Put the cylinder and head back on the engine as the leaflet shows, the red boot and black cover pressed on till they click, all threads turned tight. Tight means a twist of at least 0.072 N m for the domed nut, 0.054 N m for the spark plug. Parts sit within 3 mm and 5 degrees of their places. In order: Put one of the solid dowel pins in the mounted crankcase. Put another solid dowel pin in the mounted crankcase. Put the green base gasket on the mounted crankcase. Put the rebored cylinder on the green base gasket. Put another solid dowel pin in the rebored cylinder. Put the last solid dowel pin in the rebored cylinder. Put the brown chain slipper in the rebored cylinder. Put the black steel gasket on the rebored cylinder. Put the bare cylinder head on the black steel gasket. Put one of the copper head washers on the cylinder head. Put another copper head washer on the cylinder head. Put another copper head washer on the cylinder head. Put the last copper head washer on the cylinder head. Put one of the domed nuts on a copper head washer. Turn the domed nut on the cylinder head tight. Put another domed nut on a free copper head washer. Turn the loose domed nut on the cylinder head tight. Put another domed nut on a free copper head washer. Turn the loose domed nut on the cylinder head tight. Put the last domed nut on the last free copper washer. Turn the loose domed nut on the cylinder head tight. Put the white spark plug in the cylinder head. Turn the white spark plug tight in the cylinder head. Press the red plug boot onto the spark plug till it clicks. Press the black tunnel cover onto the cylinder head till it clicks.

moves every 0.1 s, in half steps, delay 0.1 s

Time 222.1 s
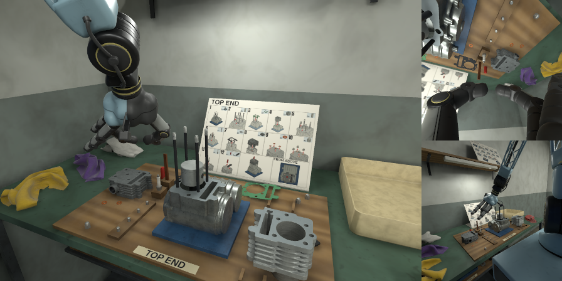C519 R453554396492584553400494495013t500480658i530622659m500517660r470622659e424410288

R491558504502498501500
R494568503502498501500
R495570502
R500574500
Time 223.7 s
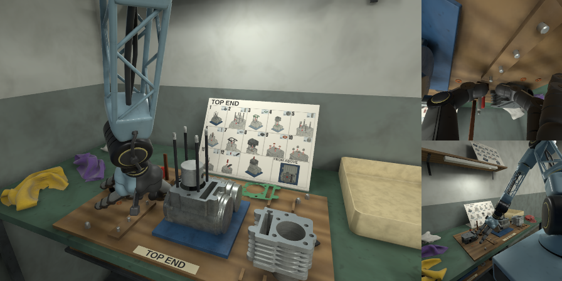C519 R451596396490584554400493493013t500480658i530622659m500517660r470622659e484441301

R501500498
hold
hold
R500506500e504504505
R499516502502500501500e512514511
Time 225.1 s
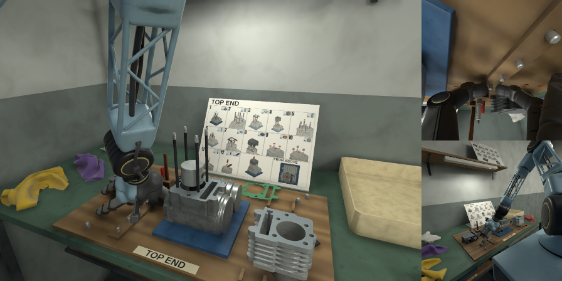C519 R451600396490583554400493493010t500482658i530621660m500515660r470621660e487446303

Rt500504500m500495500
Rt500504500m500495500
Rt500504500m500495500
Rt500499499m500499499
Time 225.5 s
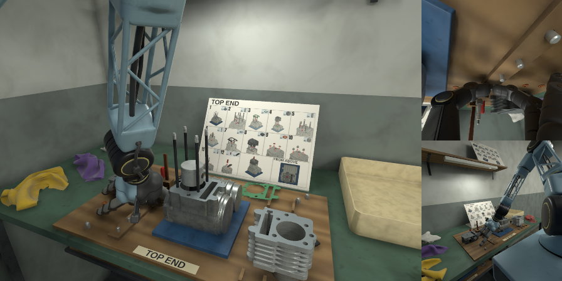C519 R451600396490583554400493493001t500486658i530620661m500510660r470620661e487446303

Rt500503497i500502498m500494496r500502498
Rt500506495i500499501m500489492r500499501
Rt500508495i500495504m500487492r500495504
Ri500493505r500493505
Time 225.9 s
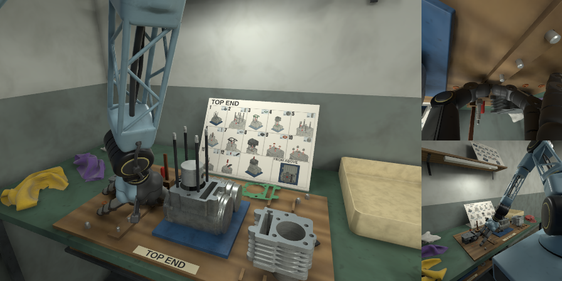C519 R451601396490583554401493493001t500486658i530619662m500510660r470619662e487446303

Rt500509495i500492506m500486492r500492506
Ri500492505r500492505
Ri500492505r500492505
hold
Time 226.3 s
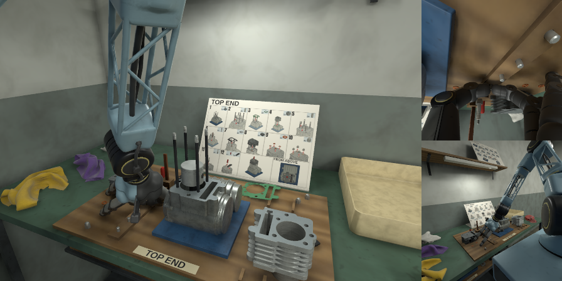C519 R451600396490583554401492493000t500486658i530612667m500509660r470609669e487446303

R500502500501500498500i500492505r500493504e490494510
Re481488517
Re477484522
Ri500492505r500496502e478484524
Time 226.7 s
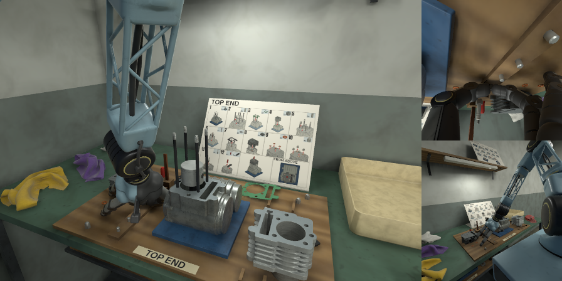C519 R451600396489583554401492493000t500486658i530610668m500509660r470602673e485444305

Re475484525
Re475484525
Ri500492505r500497501e473484524
Re472484526
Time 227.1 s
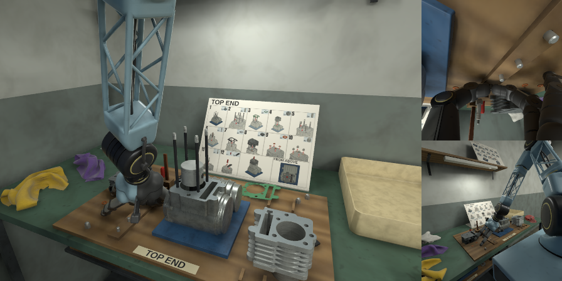C519 R451600396489583554401491493000t500486658i530610668m500509660r470599675e481441308

R502500501e470482525
R500484500r500498501
R502462501
R500434500i500494504
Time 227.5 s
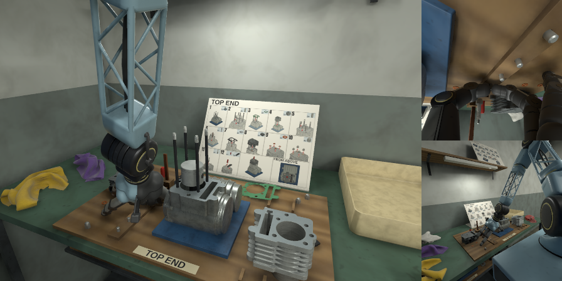C519 R451598396489583554401492493000t500486658i530605672m500509660r470596676e476437308

R500414500i500496502
R498410499
R500418500i500499500
R502428501i500498500
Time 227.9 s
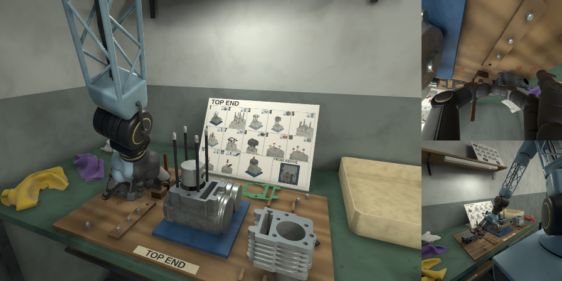C519 R451582396491584554400493494000t500486658i530600675m500509660r470595677e464426294

R502430501
R501430498i500496502
R503432499500504500500
R503434499502508501500
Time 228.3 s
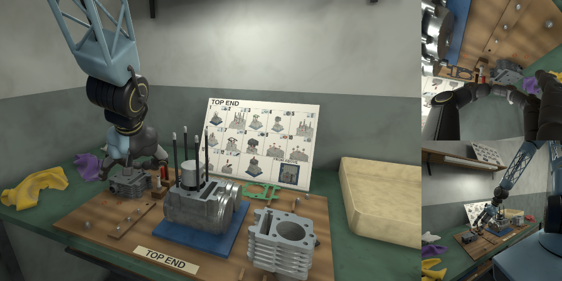C519 R451568396491584554400493494000t500486658i530597675m500509660r470595677e457421282

R503432499502508501500e464484444
R506440497502514501500e458484452
R514456492502528501500e429472480
R513472489500540500500e402464504
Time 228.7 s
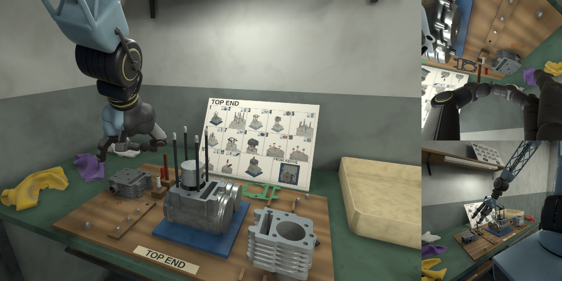C519 R452555395496583555400493503000t500486658i530596676m500509660r470595677e446417274

R514478487500544500500e387462520
R513488489502536501500e404472525
R510498494502524501500e435484524
R506502497500516500500e455492519
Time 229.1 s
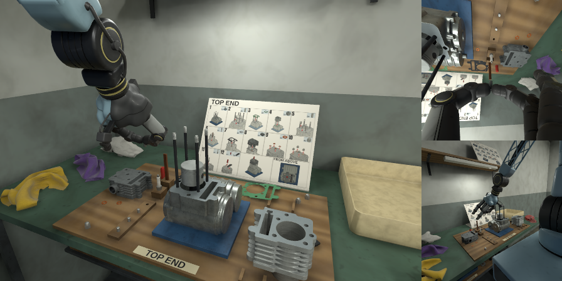C519 R455552393511583554405493530000t500486658i530596676m500509660r470595677e427411278

R506500497500514500500
R505498496500514500500
R505500496500516500500
R506500497500516500500
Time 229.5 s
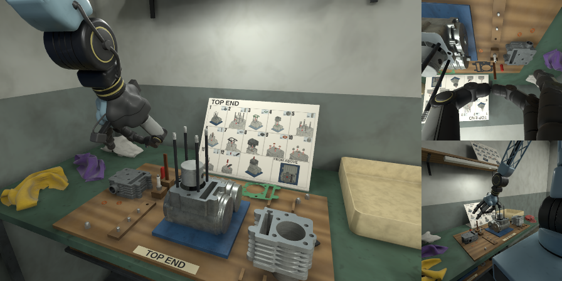C519 R457552392516583553409493540000t500486658i530596676m500509660r470595677e419409281

R505500496500514500500
R506500497500514500500
R507502495500514500500e470496518
R504502497500514500500e473498515
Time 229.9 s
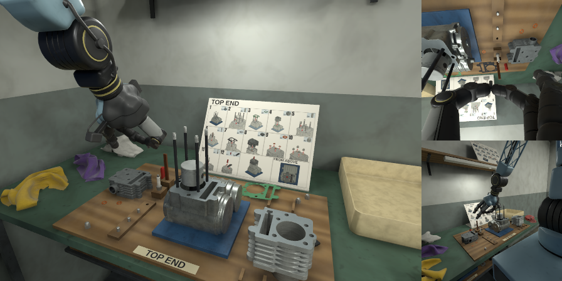C519 R458552391522583551413492549000t500486658i530596676m500509660r470595677e412409285

R505502496500514500500
R506502494498514499500
R504500497498512499500e496500503
R504500497500512500500
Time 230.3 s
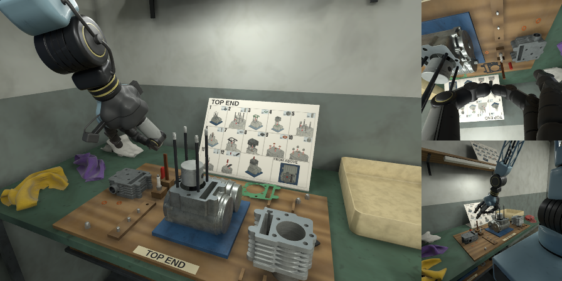C519 R460552390527584548418493557000t500486658i530596676m500509660r470595677e406407290

R509496496502512501500
R513488498503514499500
R505498498501514498500
R503502499500512500500
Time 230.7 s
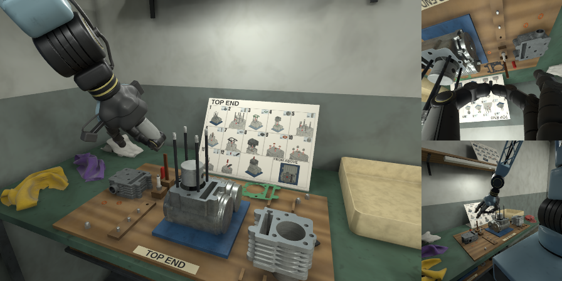C519 R461552390530583546423492563000t500486658i530595676m500509660r470595677e408409287

R504500497500512500500
R506500497500512500500
R504500497500512500500
R504500497500510500500
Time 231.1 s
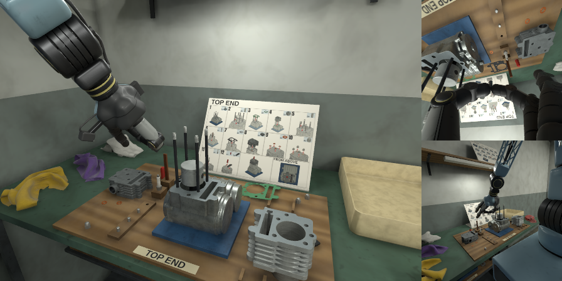C519 R462552389534583543429492570000t500486658i530595676m500509660r470595677e407409288

R504500497500510500500
R505500498500512500500
R505500498500512500500
R506500497500514500500
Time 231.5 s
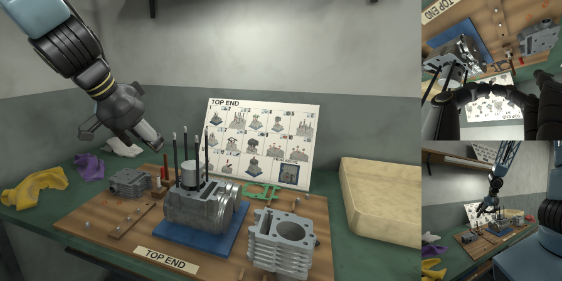C519 R462553389537584541434493575000t500486658i530596676m500509660r470595677e406409290

R511502492500530500500
R517504489500546500500e456502547
R523504487500558500500e439506565
R527504483500568500500e426514581
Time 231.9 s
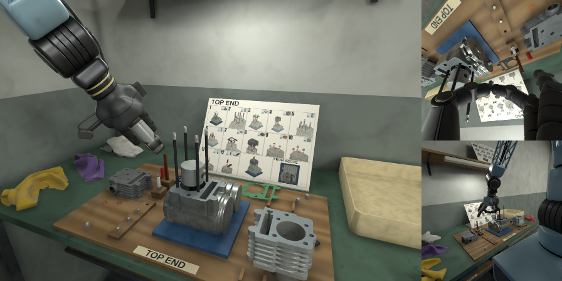C519 R466553387546584531454492589000t500486658i530595676m500509660r470595677e399409297

R533504482500578500500e426522594
R529506484500574500500e430528599
R528506486499566502500e434532596
R518502487499544502500e451526569
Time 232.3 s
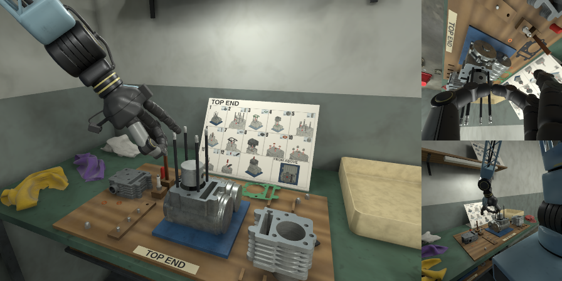C519 R472554383555583505504492600000t500486658i530595676m500509660r470595677e385414316

R508500493500522500500e477514530
hold
hold
hold
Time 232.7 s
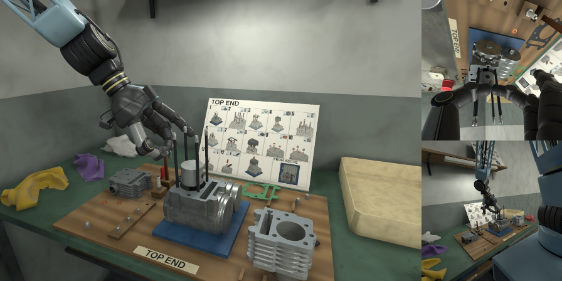C519 R474554381555584496519492598000t500486658i530595676m500509660r470595677e382416320

hold
hold
B496500500
B485500500
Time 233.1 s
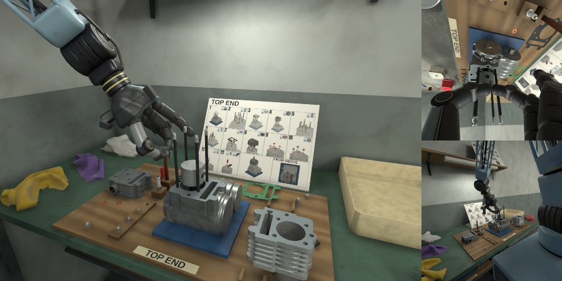C519 R474554381555584496519492598000t500486658i530595676m500509660r470595677e381416320

B470500500
B461500499
B463500499
B476500499
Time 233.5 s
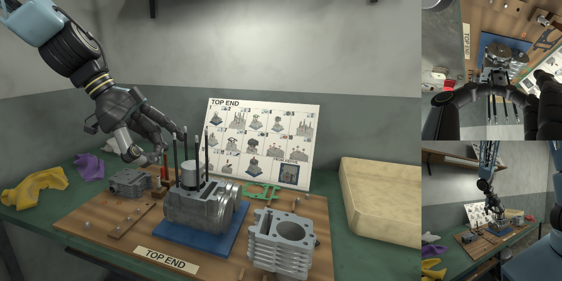C519 R467554369555583496519492598000t500486658i530595676m500509660r470595677e375416308

hold
hold
hold
hold
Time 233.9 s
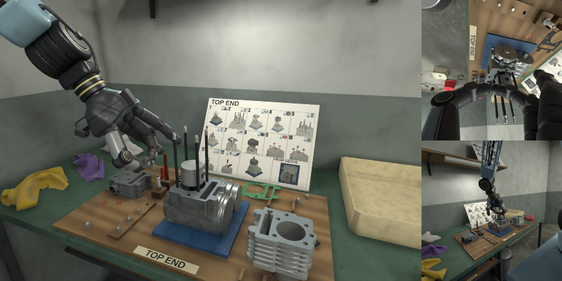C519 R466554367555584496519492598000t500486658i530595676m500509660r470595677e374416306

hold
hold
R496482500500504500500
R490462501500510500500
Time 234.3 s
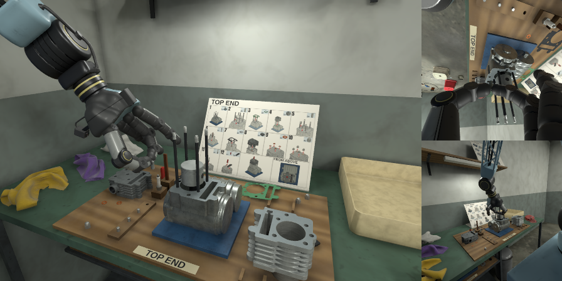C519 R466553367555583496520492598000t500486658i530595676m500509660r470595677e374416305

R486440504500514500500
R484430505497518501500e521484452
R484426505497520501500
R485430503497518501500
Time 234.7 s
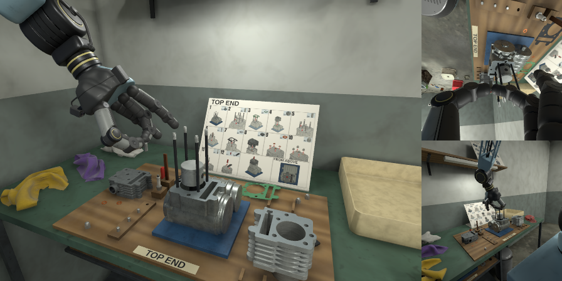C519 R463539368554584489531492595000t500486658i530595676m500509660r470595677e378412295

R487444502500514500500
R490462501500510500500
R496480500
hold
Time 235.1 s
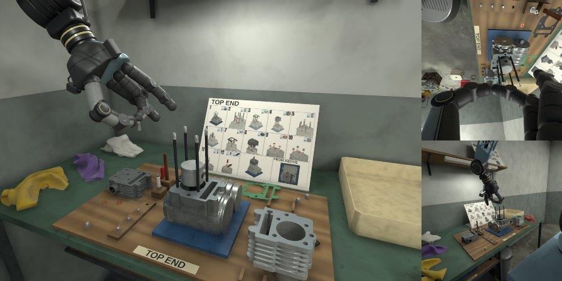C519 R461531368553584485538492592000t500486658i530595676m500509660r470595677e381411290

R500500500498502499500
hold
hold
hold
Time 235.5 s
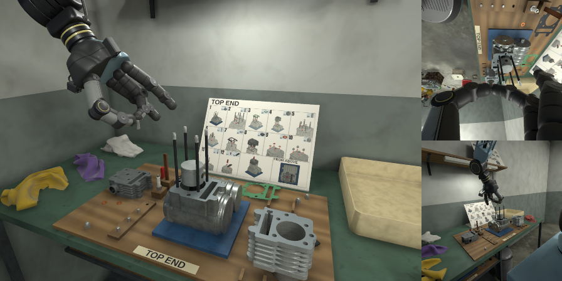C519 R461531368553583484539493592000t500486658i530595676m500509660r470595677e380411292

hold
Re488502505
Re477504508
Re471506511
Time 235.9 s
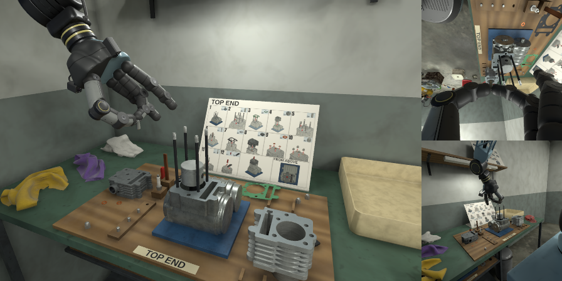C519 R461531368553584484539493592000t500486658i530595676m500509660r470595677e377412292

R502494496e476504503
R510478485e498496478
R513464475e529486452
R513466475e545484447
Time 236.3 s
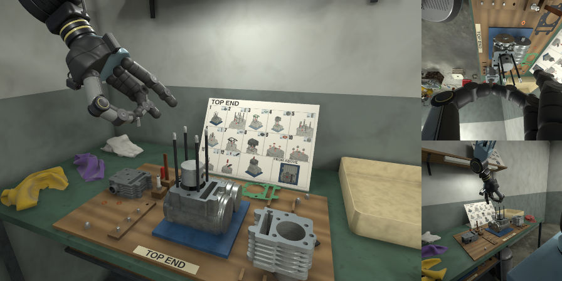C519 R462527366553584485538493592000t500486658i530595676m500509660r470595677e377411288

R512474482e541488459
R509480487e517494473
R508478486e496498482
R506478485e479500488
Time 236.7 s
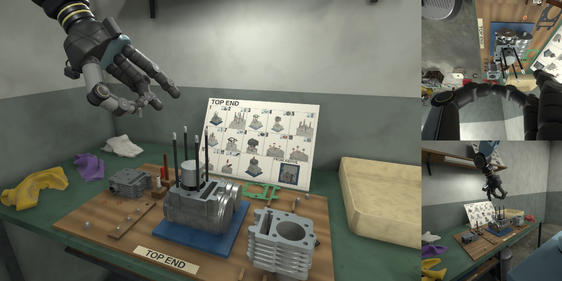C519 R464522362552584485538493592000t500486658i530595676m500509660r470595677e383409282

R508478486
R508480486
R508480486
R515468485
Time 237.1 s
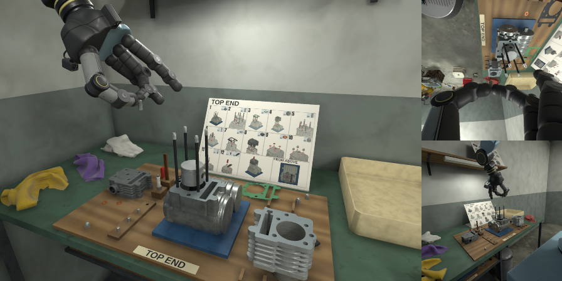C519 R466518359553584485538493592000t500486658i530595676m500509660r470595677e376410280

R524456486500498500500e489500483
R523468496e523496483
R511498513497500501500e557494492
R503520529e579494502
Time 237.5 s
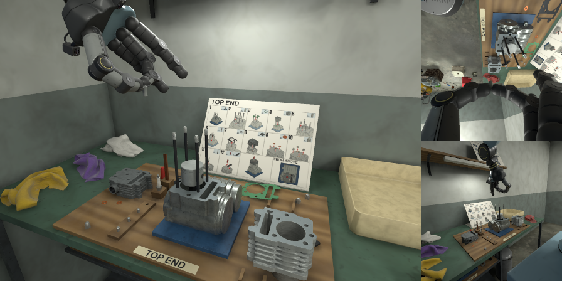C519 R469513359552584485538493592000t500486658i530595676m500509660r470595677e379409278

R500524534e598494496
R500522530e615496490
R500522530502500501500e624502490
R496528537e634508500
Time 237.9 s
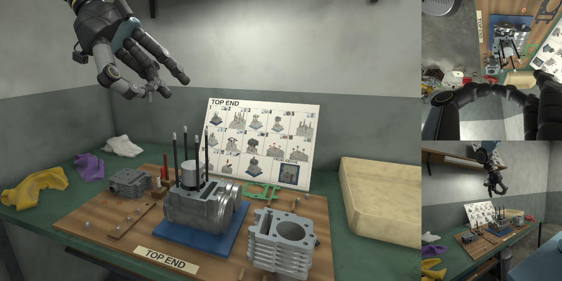C519 R469517365552584484538494592000t500486658i530595676m500509660r470595677e399409277

R500532541
R502532538
R496530537
R498534538
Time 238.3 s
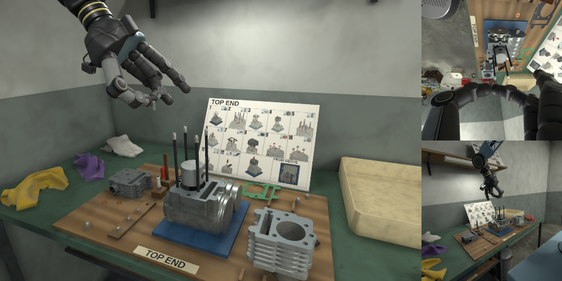C519 R469523373552584485538493592000t500486658i530595676m500509660r470595677e423412281

R502552542
R503574545e593542560
R504588534e586544560
R507588520e566540550
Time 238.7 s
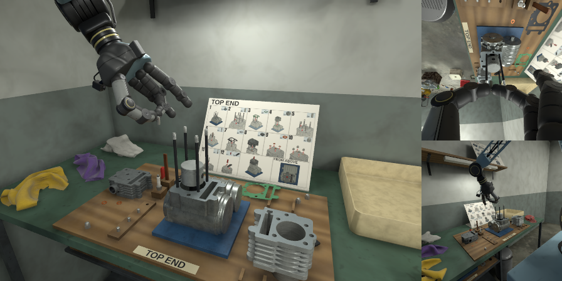C519 R469537381552584484538494592000t500486658i530595676m500509660r470595677e440420292

R504572509e545530538
R503554506e530522528
R503530504e516510513
Re505504503
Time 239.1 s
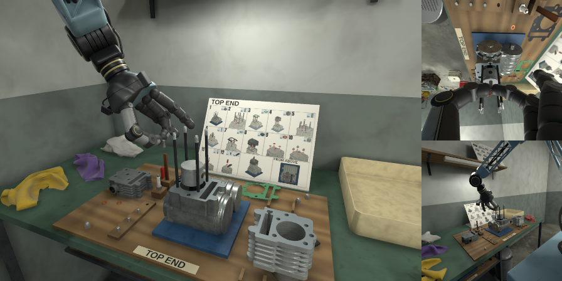C519 R470548383552584484538494592000t500486658i530595676m500509660r470595677e448425299

hold
hold
R501486498
R506482497
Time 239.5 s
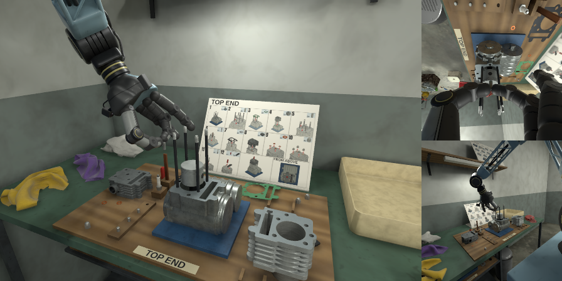C519 R470548383552584485537494592000t500486658i530595676m500509660r470595677e447425298

R518510492
R529552489500498500500e531518510
R533580486e546530520
R527580488500498500500e547534523
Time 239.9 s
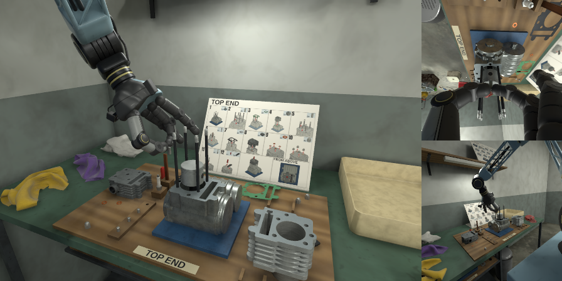C519 R475555381552584485537494593000t500486658i530595676m500509660r470595677e452428299

R515566493e535530524
R505548498e525522521
R500526500
hold
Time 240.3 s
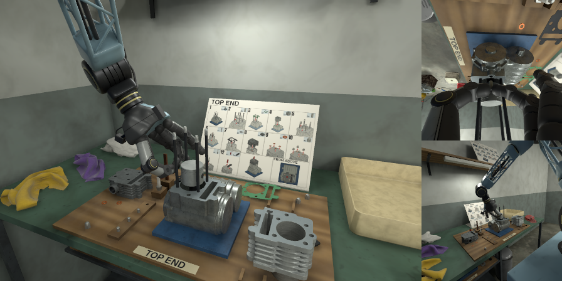C519 R477566380552584485536494593000t500486658i530595676m500509660r470595677e458433304

hold
hold
hold
R502508501
R504514502
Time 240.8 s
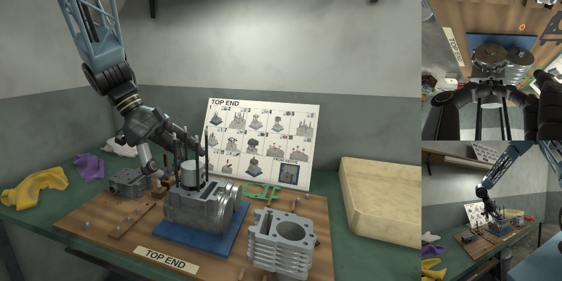C519 R477566380552584485536493593000t500486658i530595676m500509660r470595677e458433304

R506514501
R507508499
R505506498
R503508499
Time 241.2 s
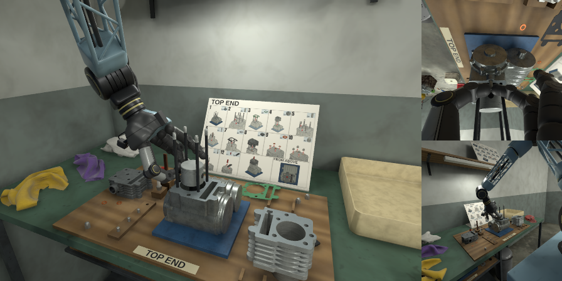C519 R478569380552584485536493593000t500486658i530595676m500509660r470595677e459434305

R500512500
R500514500
R500512500
hold
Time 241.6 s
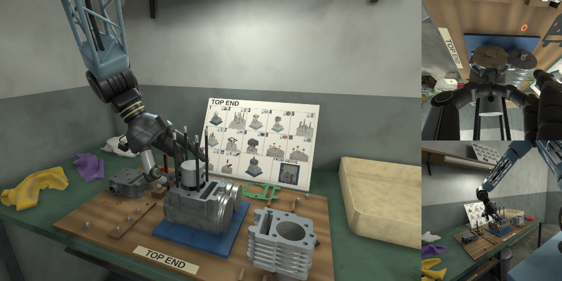C519 R479571380552584485536494593000t500486658i530595676m500509660r470595677e460435306

hold
R500500500t500505497m500493496
Rt500500501m500499500
R500498500t500499500m500501500
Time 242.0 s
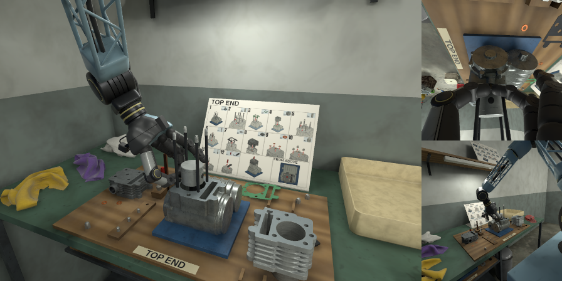C519 R479571380552584485536493593000t500486658i530595676m500509660r470595677e460435306

R498496499500498500500m500501500
R492490498
R479484493501496503500t500497500i500512493m500504500r500512493
R450500487503490506500t500494500i500517490m500507500r500517491e488486480
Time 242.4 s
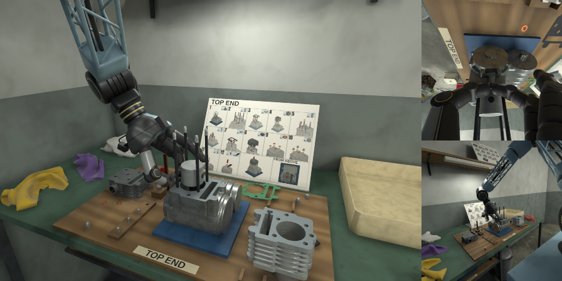C519 R477570379552584486535494593002t500485658i530596676m500510661r470595676e458433305

R425522479505486512500t500495500i500520487r500520488e491488484
R402540474506482515500t500497500i500516489r500516489e493492492
R391546470505480516500i500512491r500513490e493494496
R386548467504478518500i500508494r500509493e497500501
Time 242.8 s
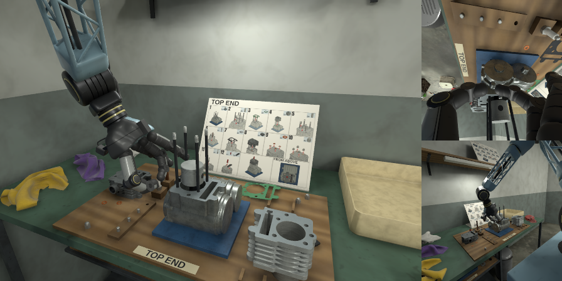C519 R461575375547588494526493596013t500480658i530618662m500517661r470617663e456431303

R391550470504480518500i500505496r500505495e501506510
R418562478501484514500r500502498e518522530
R449574486500490512500r500501499e531540547
R478572495i500501499r500505496e535544549
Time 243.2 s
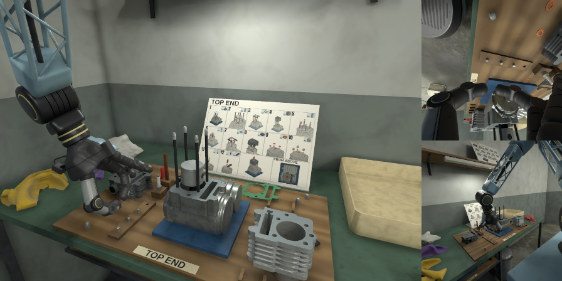C519 R442586370539592501513493599014t500480658i530624658m500517661r470621660e459435309

R492554498e528538540
R496528498r500502498e515522522
R500510500
hold
